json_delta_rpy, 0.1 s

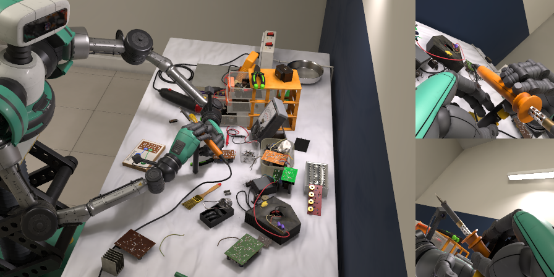R 593 71 147, 47 82 -34, 17 30 94, 10, tips 23 43 122, 21 71 127, 4 65 126, -12 61 121, -27 58 110. L 591 65 100, -50 -86 -10, -86 51 -3, 17, tips 15 -31 125, 24 -64 126, 6 -63 125, -10 -40 63, -22 -40 57. Base. Camera 787 -1329 1181, -10 80 -59, 99 15 4

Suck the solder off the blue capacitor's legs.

{"right": {"grip": 0.00}, "left": {"grip": 0.21, "thumb": {"thumb_x": 0.0, "thumb_y": 1.0, "thumb_z": 0.1}, "index": {"index_x": 0.0, "index_y": -1.3, "index_z": 0.2}, "middle": {"middle_x": 0.0, "middle_y": -1.3, "middle_z": 0.6}}}
